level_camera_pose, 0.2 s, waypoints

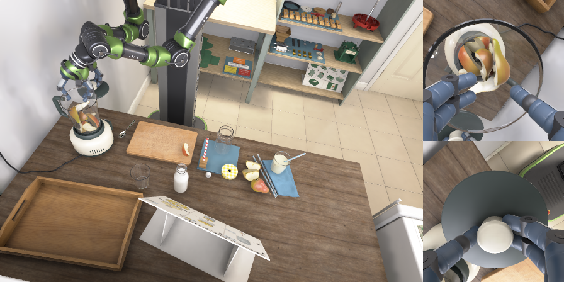R -446 827 935, 0 100 0, 63 0 78, 23, tips 0 -21 144, 12 18 146, -12 20 145. L -430 731 751, -17 98 -12, -92 -20 -35, 38, tips 0 28 145, 12 -28 146, -12 -28 147. Base. Camera 1010, 10 78 62, 99 -12 0
R389707484500600500563500578023t500500500i500500500m500500500 L393683438483598488408480465038t500500500i500500500m500500500 B500500500

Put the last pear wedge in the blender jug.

R389707484500600500563500578008t500532484i500476490m500473488 L397673437488597481405483473059t500513500i500488500m500488500
